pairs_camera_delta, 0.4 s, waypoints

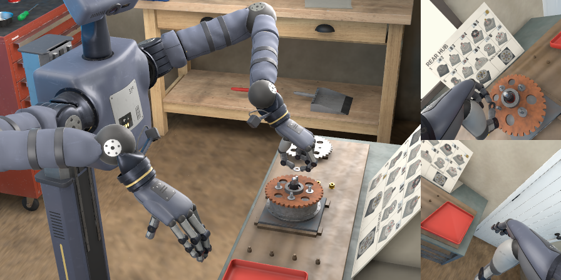R -62 190 1165, 4 88 48, 91 17 -38, 96, tips 15 -12 123, 21 106 124, 4 106 125, -13 107 122, -28 104 102. L 228 79 1610, 5 88 48, -89 -18 41, 6, tips 18 -32 107, 18 -61 108, 7 -45 63, -10 -42 57, -22 -42 52. Base. Camera 1826, -4 -88 -48

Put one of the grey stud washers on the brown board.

R: position x=+0 y=+0 z=+0 | L: position x=+15 y=-36 z=+51 rotation rx=+0.1 ry=-0.1 rz=+0.0 grip=-4 thumb thumb_x=-1 thumb_y=-2 thumb_z=-2 index index_x=+1 index_y=+5 index_z=-2 middle middle_x=+0 middle_y=+1 middle_z=+2 ring ring_x=+0 ring_y=+0 ring_z=+1 little little_x=+0 little_y=+0 little_z=+1 | base forward=+0 left=+0 turn_left=+0.0
